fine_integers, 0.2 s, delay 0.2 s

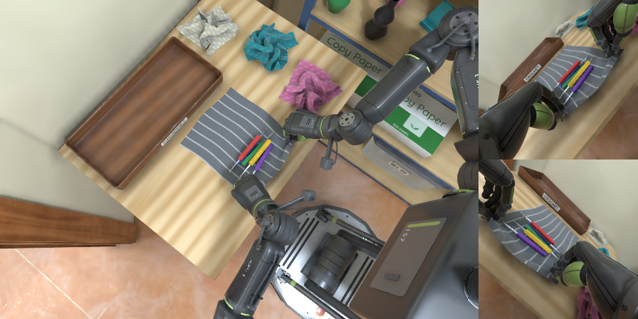R 426 -157 33, 9 5 -100, 98 17 9, 0, tips 15 42 125, 23 48 125, 4 50 126, -12 47 122, -27 49 110. L 426 33 33, 7 -5 -100, -94 34 -8, 0, tips 15 -44 122, 21 -57 125, 4 -54 124, -13 -52 122, -28 -54 110. Base. Camera 375 176 933, 14 -21 -97, -81 -59 1
42632,-15703,3331,20006,23748,1452,0,1452,4237,12497,2289,4820,12490,397,4975,12623,-1242,4652,12177,-2713,4899,10966,42633,3322,3316,-17820,25504,-1211,0,1522,-4385,12231,2101,-5656,12524,397,-5408,12412,-1268,-5187,12158,-2781,-5395,10951,0,0,0

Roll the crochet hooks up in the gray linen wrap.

42665,-15674,3520,19999,23752,1445,2,1595,5852,11864,2050,3951,12107,462,4266,12269,-1241,4644,12177,-2704,4895,10966,42757,3329,3508,-17825,25492,-1221,59,1622,-5185,11931,2012,-4835,12211,397,-5208,12312,-1268,-5087,12158,-2788,-5218,10952,1,-22,2
